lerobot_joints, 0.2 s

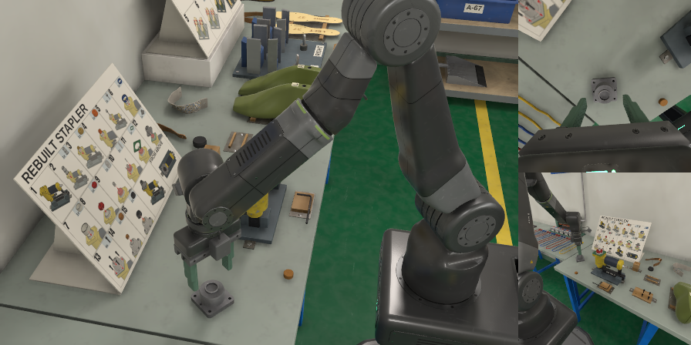R joints -28 34 96 0 50 66, 485 148 878, 0 0 -100, -61 -79 0, 66. Torso joints 403. Base. Camera 261 821 1673, 15 -77 -62, -98 -20 1
{"j1.pos": -27.6, "j2.pos": 33.8, "j3.pos": 95.6, "j4.pos": -0.3, "j5.pos": 50.5, "j6.pos": 65.7, "grip.pos": 60, "t1.pos": 403.2, "forward.pos": 0.0, "left.pos": 0.0, "turn_left.pos": 0.0}

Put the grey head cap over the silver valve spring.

{"j1.pos": -27.7, "j2.pos": 35.1, "j3.pos": 96.4, "j4.pos": -0.3, "j5.pos": 48.5, "j6.pos": 66.2, "grip.pos": 60, "t1.pos": 403.1, "forward.pos": 0.0, "left.pos": 0.0, "turn_left.pos": 0.0}
